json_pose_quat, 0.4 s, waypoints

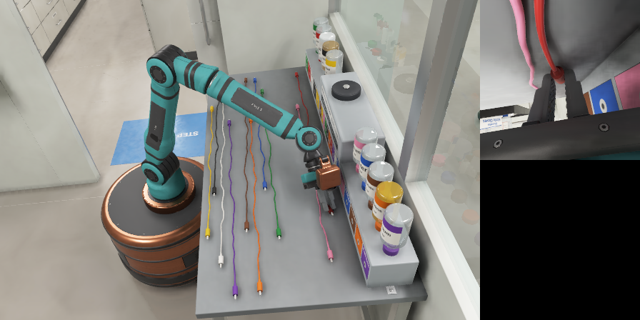R 802 -426 19, 29 -67 -68, 92 39 0, 13. Camera 733 -1285 1031, -16 72 -68, 99 12 -11
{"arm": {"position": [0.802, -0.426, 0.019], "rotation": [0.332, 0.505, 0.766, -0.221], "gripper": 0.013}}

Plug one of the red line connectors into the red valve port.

{"arm": {"position": [0.762, -0.424, 0.097], "rotation": [0.347, 0.447, 0.801, -0.193], "gripper": 0.000}}
